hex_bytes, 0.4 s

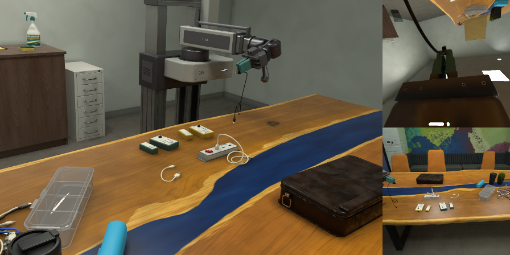R 222 280 1562, -77 39 -50, 55 0 -84, 6. Base. Camera 545, 2 33 94, 100 -6 0

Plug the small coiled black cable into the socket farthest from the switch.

80C7FF804800800800FFD800800800
